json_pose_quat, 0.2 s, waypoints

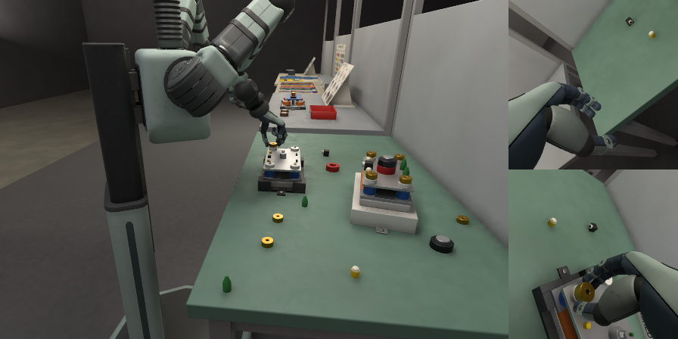R 359 10 941, 0 -1 -100, 100 -4 0, 25, tips 11 20 104, 21 57 106, 6 59 105, -8 35 47. L 373 389 1016, 0 -1 -100, -94 34 -1, 37, tips 12 -15 105, 20 -64 105, 5 -64 105, -8 -34 55. Base. Camera -75 -910 1248, 35 86 -37, 93 -37 1
{"right": {"position": [0.359, 0.010, 0.941], "rotation": [0.003, 0.721, 0.693, -0.003], "gripper": 0.025, "thumb": [0.011, 0.020, 0.104], "index": [0.021, 0.057, 0.106], "middle": [0.006, 0.059, 0.105], "ring": [-0.008, 0.035, 0.047]}, "left": {"position": [0.373, 0.389, 1.016], "rotation": [0.000, -0.573, 0.820, -0.004], "gripper": 0.037, "thumb": [0.012, -0.015, 0.105], "index": [0.020, -0.064, 0.105], "middle": [0.005, -0.064, 0.105], "ring": [-0.008, -0.034, 0.055]}, "base": [0.000, 0.000, 0.000]}

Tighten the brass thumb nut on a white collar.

{"right": {"position": [0.359, 0.010, 0.940], "rotation": [0.002, 0.563, 0.826, -0.001], "gripper": 0.035, "thumb": [0.012, 0.015, 0.104], "index": [0.020, 0.063, 0.105], "middle": [0.006, 0.064, 0.105], "ring": [-0.008, 0.034, 0.052]}, "left": {"rotation": [0.000, -0.573, 0.820, -0.003], "thumb": [0.012, -0.014, 0.105], "ring": [-0.008, -0.034, 0.054]}}
